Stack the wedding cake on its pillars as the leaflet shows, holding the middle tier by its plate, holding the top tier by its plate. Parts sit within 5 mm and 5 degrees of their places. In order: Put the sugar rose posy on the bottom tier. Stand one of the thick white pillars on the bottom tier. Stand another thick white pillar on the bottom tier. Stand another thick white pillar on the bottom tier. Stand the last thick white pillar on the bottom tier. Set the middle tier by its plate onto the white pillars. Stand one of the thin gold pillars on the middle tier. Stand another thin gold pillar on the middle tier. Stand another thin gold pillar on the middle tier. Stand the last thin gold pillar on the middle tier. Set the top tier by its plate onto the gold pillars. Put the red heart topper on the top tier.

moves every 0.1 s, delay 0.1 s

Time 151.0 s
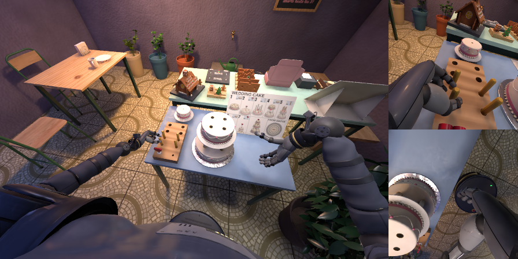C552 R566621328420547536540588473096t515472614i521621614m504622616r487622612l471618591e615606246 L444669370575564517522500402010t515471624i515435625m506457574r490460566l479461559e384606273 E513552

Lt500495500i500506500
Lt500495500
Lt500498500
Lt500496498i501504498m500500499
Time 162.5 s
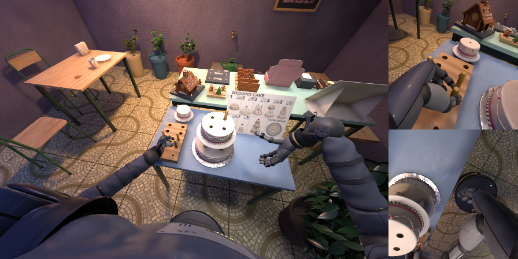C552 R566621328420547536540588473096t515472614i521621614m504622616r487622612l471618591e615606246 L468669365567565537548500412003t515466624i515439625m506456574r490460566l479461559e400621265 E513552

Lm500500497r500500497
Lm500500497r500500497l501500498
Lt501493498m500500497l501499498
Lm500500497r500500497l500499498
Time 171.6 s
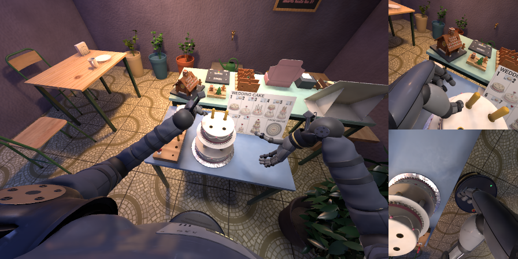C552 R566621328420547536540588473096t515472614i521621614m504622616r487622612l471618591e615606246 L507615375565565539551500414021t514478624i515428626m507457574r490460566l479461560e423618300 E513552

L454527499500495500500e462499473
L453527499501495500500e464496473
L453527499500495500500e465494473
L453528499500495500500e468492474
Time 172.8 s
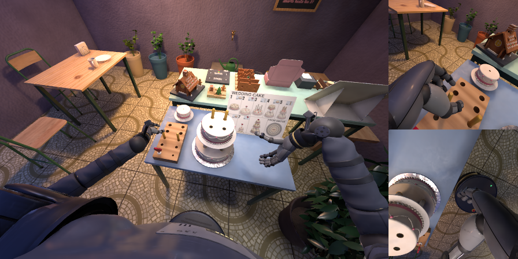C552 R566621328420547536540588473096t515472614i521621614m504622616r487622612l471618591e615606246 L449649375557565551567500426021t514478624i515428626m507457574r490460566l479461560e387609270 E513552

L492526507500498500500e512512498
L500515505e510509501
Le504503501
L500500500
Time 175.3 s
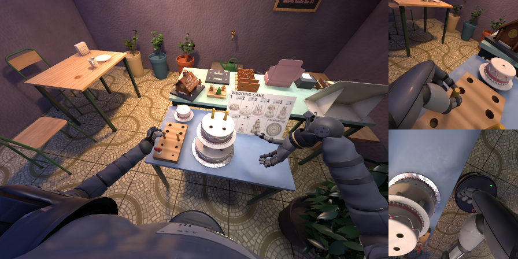C552 R566621328420547536540588473096t515472614i521621614m504622616r487622612l471618591e615606246 L447670384554564554570500429005t515469625i516441626m506457574r490460566l479461560e400620272 E513552

Lt501491498i501507498m500500497r500500497l501500497
Lm500500497r500500497l500500497
Lm500500497r500500497
Lt500493498i501508498m500500497r500500497l500500498
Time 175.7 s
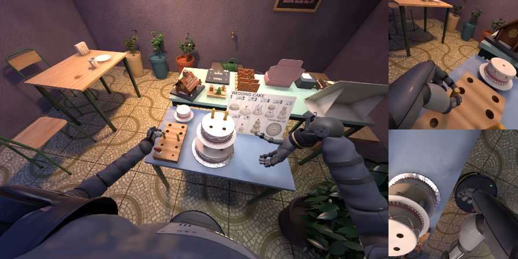C552 R566621328420547536540588473096t515472614i521621614m504622616r487622612l471618591e615606246 L446670384554565554570500429004t515467624i516441625m506456571r490460562l479461556e400620272 E513552

Lm500500497r500500497l500499498
L500498500
L500485500m500500497r500499498l500499498e490493503
L500470499e483487505
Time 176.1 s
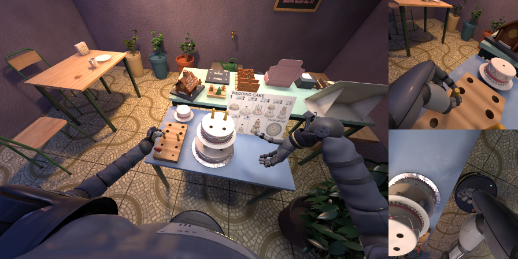C552 R566621328420547536540588473096t515472614i521621614m504622616r487622612l471618591e615606246 L446669384554565554570500429004t515468624i516442626m507456567r490460559l479460554e400619272 E513552

L503460499e482484506
L509456498500502500500i501507498m500499499r499498499l500499499e484485508
L519454496500504500500e488487510
L527455494500505500500e493489512
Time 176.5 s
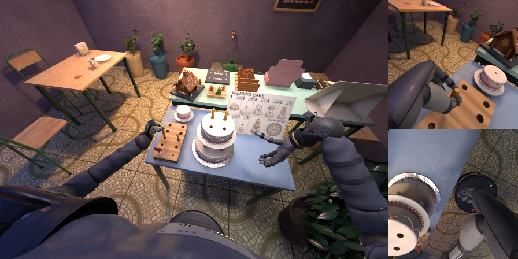C552 R566621328420547536540588473096t515472614i521621614m504622616r487622612l471618591e615606246 L448654383555564553570500429004t515468624i516442626m507456565r490459558l478459552e393613275 E513552

L532456492500506500500e497491514
L534456492500507500500e501494517
L535456491500507500500e504496519
L535456491500506500500e508497521
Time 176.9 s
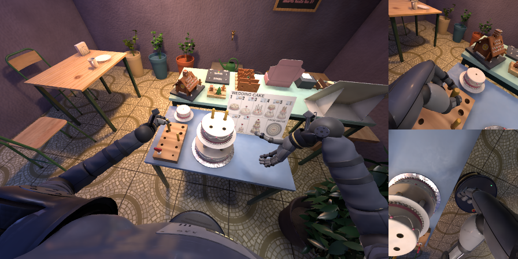C552 R566621328420547536540588473096t515472614i521621614m504622616r487622612l471618591e615606246 L459637380558565549565500424004t515468624i516442626m507455565r490458557l478459552e391610281 E513552

L536458491500507500500e512498523
L538460491500507500500e517500524
L540463490500508500500e522502526
L543465490500508500500e526502527
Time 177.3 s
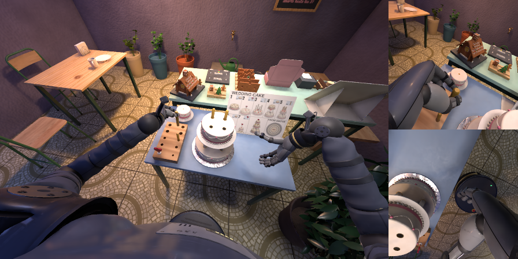C552 R566621328420547536540588473096t515472614i521621614m504622616r487622612l471618591e615606246 L477617375563565543556500417004t515468624i516442626m507455565r490458557l478459552e397609290 E513552

L546469489500508500500e531502528
L547472489500509500500e534501527
L549478488500510499500e536502524
L551482487500509499500e538501522
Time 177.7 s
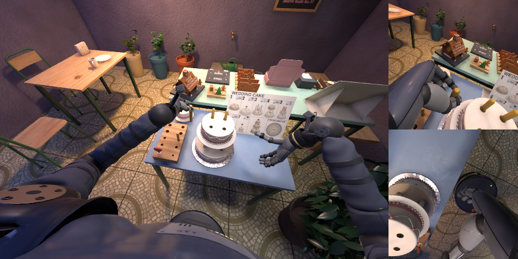C552 R566621328420547536540588473096t515472614i521621614m504622616r487622612l471618591e615606246 L496603370568565535546500411004t515468624i516442626m507455565r490458557l478459552e410610302 E513552

L553487487500509500500e540500520
L553491487500510500500e540499516
L553497487500510500500e538501512
L551503487500510500500e535501507
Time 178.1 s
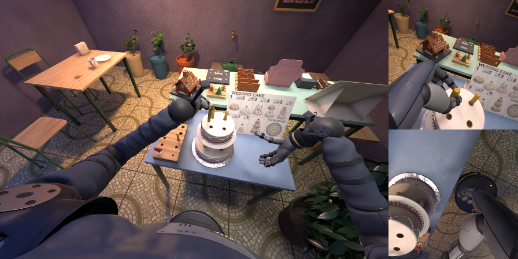C552 R566621328420548536540588473096t515472614i521621614m504622616r487622612l471618591e615606246 L519597364572565525533500405004t515468624i516442626m507455565r490458557l478459552e427610311 E513552

L537512490500507500500t501492498e523504500
L521518494500504499500e510506495
L508514497
hold
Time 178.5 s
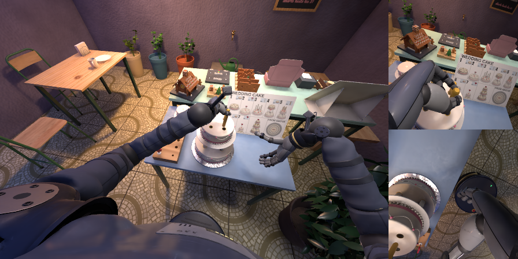C552 R566621328420547536540588473096t515472614i521621614m504622616r487622612l471618591e614606246 L535601360574565517523500403004t515468624i516442626m507455565r490458557l478459552e437612312 E513552

hold
hold
L500504501
L500509501
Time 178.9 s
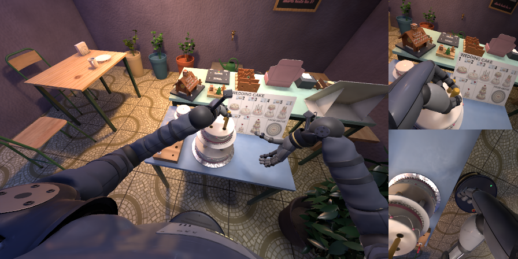C552 R566621328420547536540588473096t515472614i521621614m504622616r487622612l471618591e615606246 L536603360575564517522500402004t515468624i516442626m507455565r490458557l478459552e437612311 E513552

L499512500
L499513500
L500517500
L500522500
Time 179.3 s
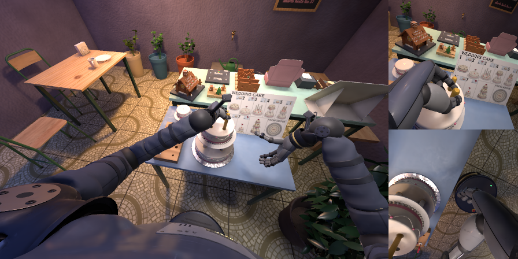C552 R566621328420547536540588473096t515472614i521621614m504622616r487622612l471618591e615606246 L536607360575564517522500402004t515468624i516442626m507455565r490458557l478459552e436614309 E513552

L500523500
L500520500t501494498i501505498e495504494
L500511500t500498500i500502500
L499504500t500501500i500499500
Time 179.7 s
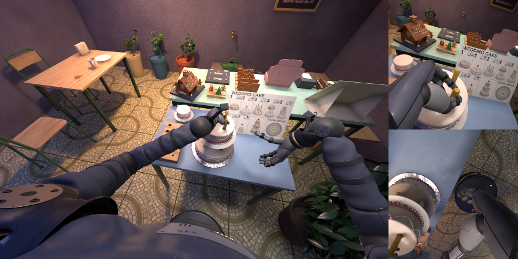C552 R566621328420547536540588473096t515472614i521621614m504622616r487622612l471618591e615606246 L536615360575564517522500402004t515468624i516441626m507455565r490458557l478459552e434617305 E513552

L500500500t500502500i500498500
Lt500503500i500497500
Lt500504500i499496500
Lt500505500i499493500m500500502r500500503l500500502
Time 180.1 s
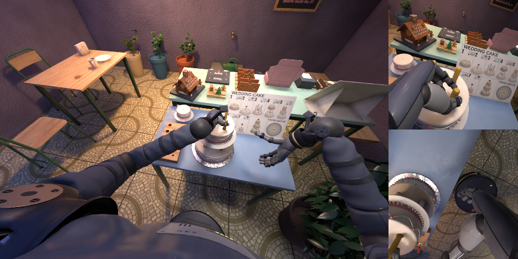C552 R566621328420547536540588473096t515472614i521621614m504622616r487622612l471618591e615606246 L536617360575564517522500402008t515470624i516439626m507455565r490458557l478459552e434617305 E513552

Lt500503500m500501507r500500504l501502505
Lr500500504l500501504
Lm499499504r500500503
Lm499500502r500502504l500500502
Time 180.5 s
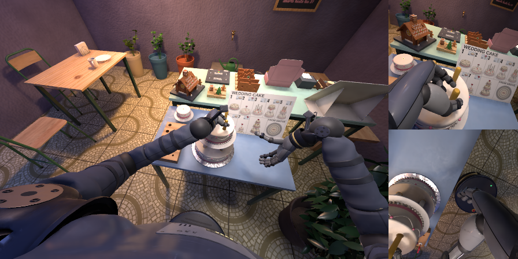C552 R566621328420547536540588473096t515472614i521621614m504622616r487622612l471618591e615606246 L536617360575564517522500402015t515474625i515432626m507456570r490458561l478460556e434617305 E513552

Lm500500502
Lr500501503
Lm500500502l501500501
hold
L498498499t500503500i500498500l501500501
L490489497t500504500i500496500
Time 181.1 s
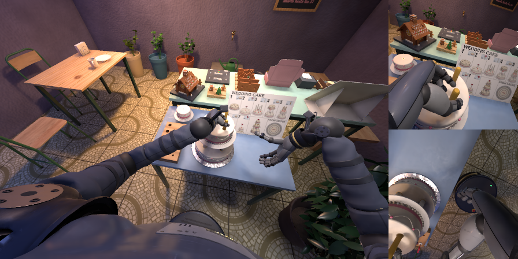C552 R566621328420547536540588473096t515472614i521621614m504622616r487622612l471618591e615606246 L536617360575564517522500402015t515474625i515432626m506456574r490459566l479460558e434617305 E513552

L480482496l500501501
L468489499500499501500
L459503502500497501500e464496491
L455517506500495500500e459498483
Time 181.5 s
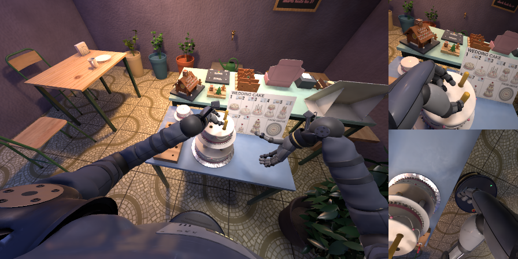C552 R566621328420547536539588473096t515472614i521621614m504622616r487622612l471618591e615606246 L528612359574565517523500403021t515478625i515428626m506456574r490459566l478461559e427616305 E513552

L454527508500495500500e458499478
L454531509500495500500e460498476
L454531509500495500500e462495476
L454530509500494500500e466493476
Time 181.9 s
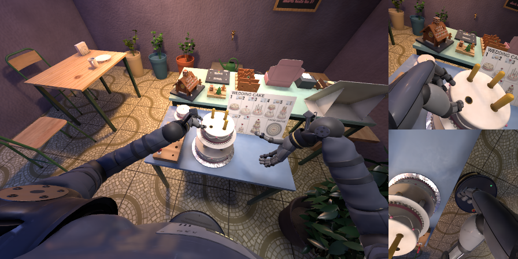C552 R566621328420547536540588473096t515472614i521621614m504622616r487622612l471618591e615606246 L506624363572565523531500405021t515478625i515428626m506456574r490459566l478461559e410615297 E513552

L454531509500494500500
L453531509500494500500
L453531509500495501500
L454531509500495501500e478491482
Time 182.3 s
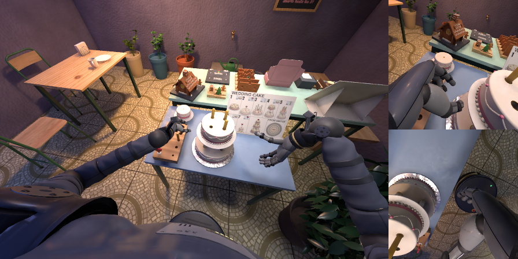C552 R566621328420547536540588473096t515472614i521621614m504622616r487622612l471618591e615606246 L486637367570565529538500408021t515478625i515428626m506456574r490459566l478461559e396612286 E513552

L455531509500494500500e482492483
L457533510500494500500
L462535511500495500500
L477534510500496500500
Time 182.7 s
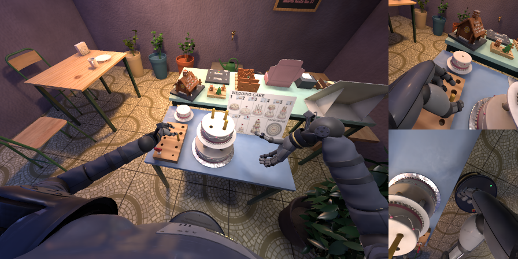C552 R566621328420547536540588473096t515472614i521621614m504622616r487622612l471618591e615606246 L467651372568565535545500411021t515478625i515428626m506456574r490459566l478461559e389608279 E513552

L492528508
L500516504
L501505501
hold
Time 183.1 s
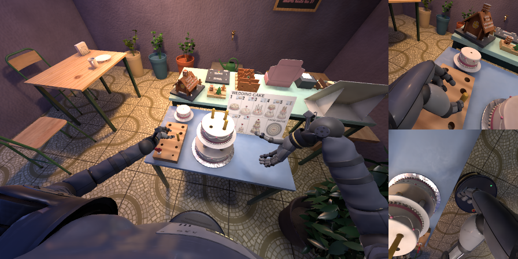C552 R566621328420547536540588473096t515472614i521621614m504622616r487622612l471618591e615606246 L463661374567565536548500412021t515478625i515428626m506456574r490459566l478461559e392612276 E513552

L500500500
L501501501t500496500i500505500
L506507504t501494499i501507499m500500499r500500499
L511513506t500496500i500504499m500501500r500501500
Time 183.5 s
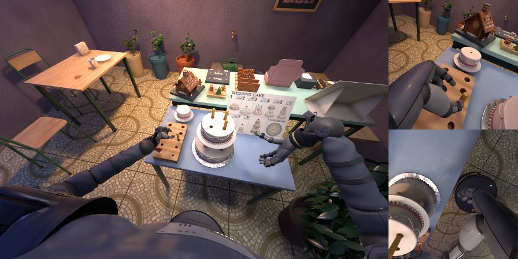C552 R566621328420547536540588473096t515472614i521621614m504622616r487622612l471618591e615606246 L464661375567565536548500412018t515476625i515430626m506456574r490459566l478461559e392613276 E513552

L513515507
L513514507m500500501e515509507
L511512506
L509509505
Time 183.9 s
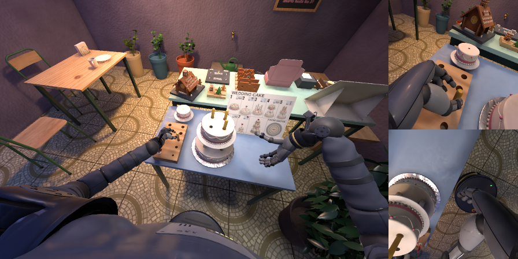C552 R566621328420547536540588473096t515472614i521621614m504622616r487622612l471618591e615606246 L469668378567565536548500412014t515474625i515433625m506457574r490460566l478461559e399617278 E513552

L505505502
hold
L500500500
Lt500495500i500503500
Lt500494500i500504500
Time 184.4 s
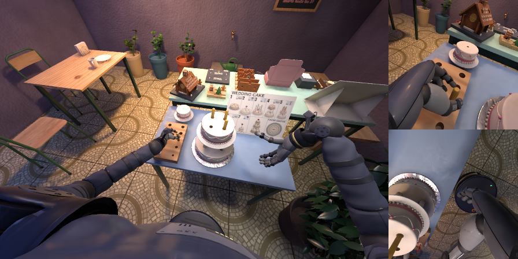C552 R566621328420547536540588473096t515472614i521621614m504622616r487622612l471618591e615606246 L471669379567565536548500412014t515474625i515433625m506456575r490460566l478461559e402619279 E513552

Lt500494500
Lt500495500i500504500
Lt500495500i500504500
Lt500495500i500504500
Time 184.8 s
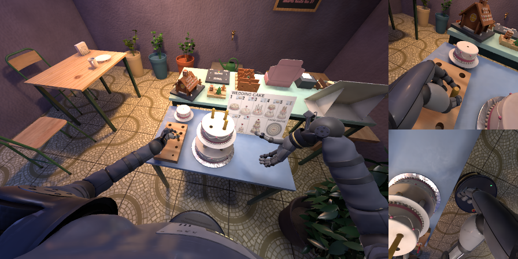C552 R566621328420547536540588473096t515472614i521621614m504622616r487622612l471618591e615606246 L471669379567565536548500412005t515467625i515437625m506456575r490460566l478461559e402619279 E513552

Lt500498499i500502499
Lt500494498i501506498m500500498r500499498l501500499
Lt500493497i501507498m500500497r500500497l501500497
Lt501492497m500500497
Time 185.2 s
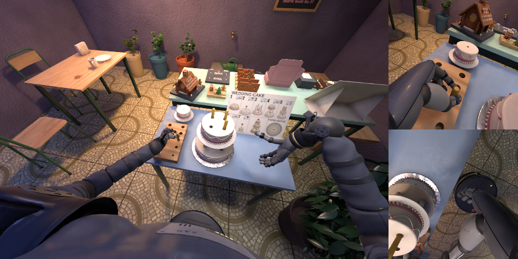C552 R566621328420547536540588473096t515472614i521621614m504622616r487622612l471618591e615606246 L471669379567565536548500412003t515466625i515438625m506456574r490460566l478461559e402619279 E513552

Lt501493498m500500497r500500497l501500497
Li501507498m500500497r500500497
Lm500500497l501499498
L500497500m500500497r500500497l500499498
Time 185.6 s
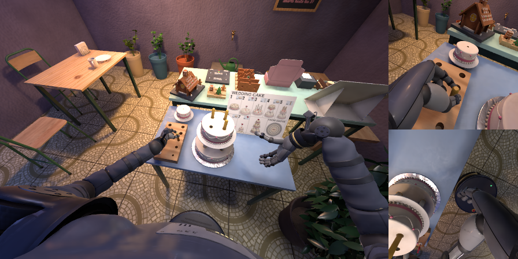C552 R566621328420547536540588473096t515472614i521621614m504622616r487622612l471618591e615606246 L471669379567565536548500412002t515465624i515438625m506456570r490460562l479461556e402619279 E513552

L500486500
L500473500m500500497r500499498l500499498
L502463499
L504459498e485484510
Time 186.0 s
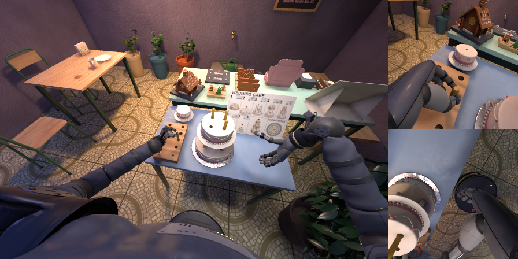C552 R566621328420547536540588473096t515472614i521621614m504622616r487622612l471618591e615606246 L471664379567565537548500412003t515465624i515439625m507456567r490460559l479460553e399617280 E513552

L509456497m500500498r500499499e488484512
L515454496500501500500
L520454494500502500500
L521453493500502500500
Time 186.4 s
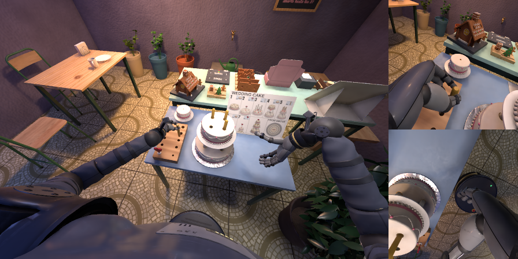C552 R566621328420547536540588473096t515472614i521621614m504622616r487622612l471618591e615606246 L475645378567565536548500412003t515465624i515439625m507456564r490459558l479459552e395611284 E513552

L523453493500502500500e504493519
L524454493500502500500e508493522
L525456493500503500500
L527457492500503500500
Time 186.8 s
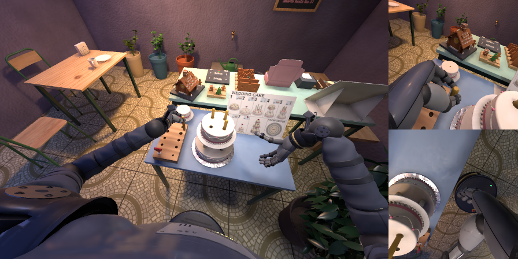C552 R566621328420547536540588473096t515472614i521621614m504622616r487622612l471618591e615606246 L484625375567565535545501411003t515465624i515439625m507456564r490459558l479459552e397608292 E513552

L531458490500503500500
L534461489500503500500
L537466489500503500500e532498527
L540471488500503500500e536498527
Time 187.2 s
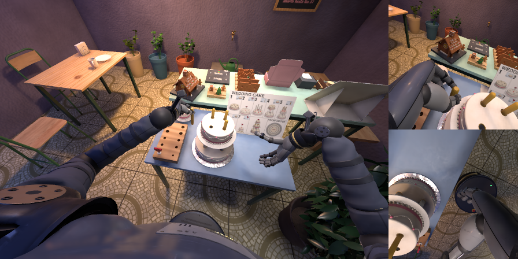C552 R566621328420547536540588473096t515472614i521621614m504622616r487622612l471618591e615606246 L497607370569565532542501409003t515465624i515439625m507456564r490459558l479459552e406608302 E513552

L543479486500504500500e540501522
L543489486500504500500e539503515
L531504490500503500500
L517515494
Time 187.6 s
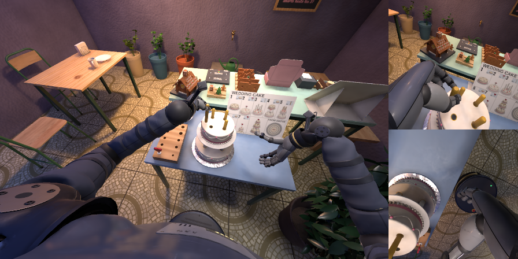C552 R566621328420547536540588473096t515472614i521621614m504622616r487622612l471618591e615606246 L513598365570565529537501407003t515465624i515439625m507456564r490459558l479459552e423608311 E513552

L506513498
hold
L499501500
hold
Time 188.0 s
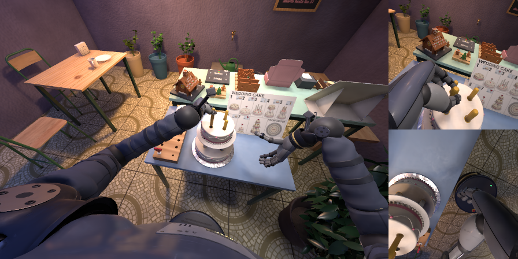C552 R566621328420547536540588473096t515472614i521621614m504622616r487622612l471618591e615606246 L520603363571565527536501407003t515465624i515439625m507456564r490459558l479459552e426611310 E513552

L500501499
L500505499
L500509499
L500511499
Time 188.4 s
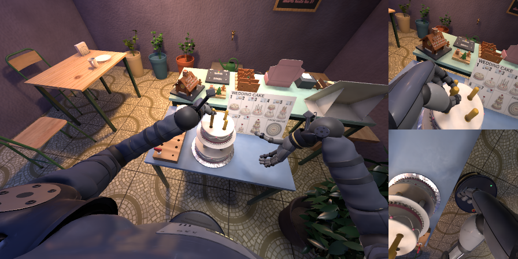C552 R566621328420547536540588473096t515472614i521621614m504622616r487622612l471618591e615606246 L520604363571565527536500407003t515465624i515439625m507456564r490459558l479459552e425611309 E513552

L500512499
L500518499
L500522500e494505492
L500523500
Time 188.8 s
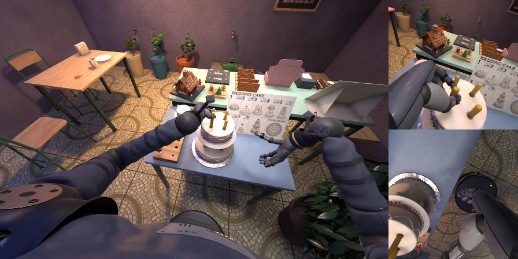C552 R566621328420547536540588473096t515472614i521621614m504622616r487622612l471618591e615606246 L520610362571565527536500407003t515465624i515439625m507456564r490459558l479459552e424613306 E513552

L500520499t502495499i501505499r500499499
L500512499t500498500i500502500r500499500
Lt500501500i500499500r500501500
Lt500502500i500498500r500501500
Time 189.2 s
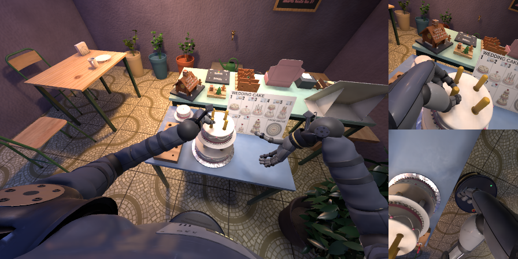C552 R566621328420547536540588473096t515472614i521621614m504622616r487622612l471618591e615606246 L520618362571565527536500407003t515465625i516438626m507456564r490458557l479459552e423615303 E513552

L500500500t500503500i500497500
Lt500504500i500496500
Lt500506500m500502503r500500502l500500502
Lm500501507r500501506l500501503
hold
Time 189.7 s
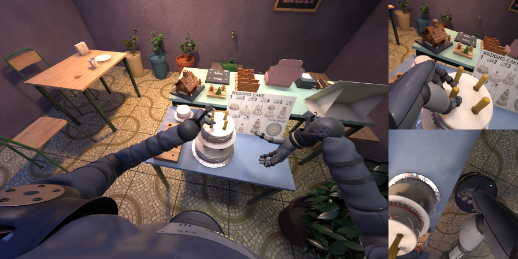C552 R566621328420547536540588473096t515472614i521621614m504622616r487622612l471618591e615606246 L520618362571565527536500407010t515470625i516434626m507456565r490459558l479459553e423615303 E513552

Lt500502500
Lm500500502r500500502l500500502
Lm500500502r500500502
Lm500500502
Lm500500502r500500502l500500502
Lm500499502
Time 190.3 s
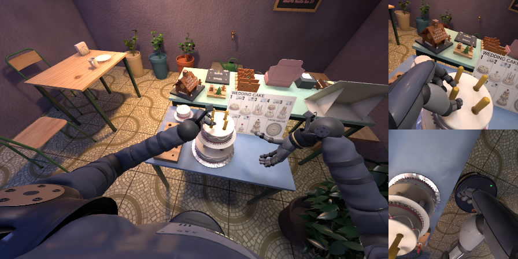C552 R566621328420547536540588473096t515472614i521621614m504622616r487622612l471618591e615606246 L520618362571565527536500407014t515474625i516433626m507457573r490460565l478460557e423615303 E513552

R500499501 L499498499t500504500i499496500
R503494507502502500500 L492491497i499495500l501501501
R507487514504504501500 L485482495
R511481521507507502500 L482474493e486490506
R514477525508508502500 L483469493e488487509
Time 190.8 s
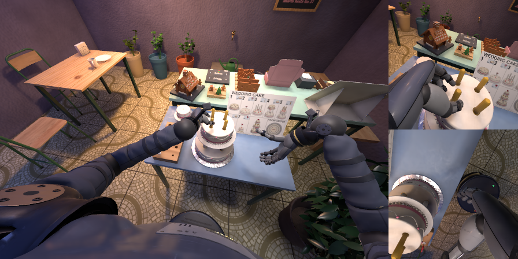C552 R568619331420546539538589474096t515472614i521621614m504622616r487622612l471618591e615605247 L517614361571565527536501407020t514477625i515428626m507456574r491460566l479461559e420614303 E513552

R515476525508508501500 L485463495e493486512
R515476524508508501500 L488459495e498485515
R512481519506506501500 L491464496
R509486513504504501500 L494473497
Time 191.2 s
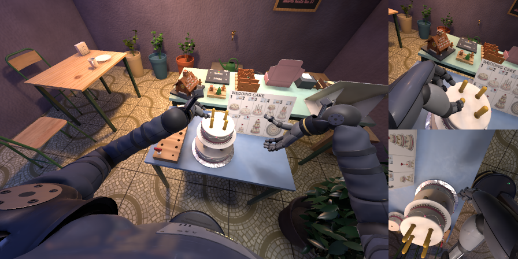C552 R574608342425539553534592481096t515472614i521621614m504622616r487622612l471618591e615604252 L510598359571565528536501407021t514478625i515428626m507456574r491460566l479461559e417609308 E513552

R505492507 L497486499
R501497502501501500500 L499495500
hold
hold
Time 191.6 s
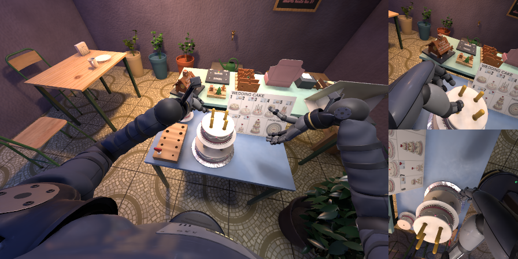C552 R577604346426536557532593483096t515472614i521621614m504622616r487622612l471618591e615603254 L508591358571565527536500407021t514478625i515428626m507456574r491460566l479461559e417606311 E513552

Lt501501500
Lt500507501i500491500m499499505r499500501
Lt499526500i500477498m498489523r499498513l500501504
R500500500 Lt500545492i503455489m496454540r496476541l499494529
Lt500547484i502453482m497423529r496434544l494461545
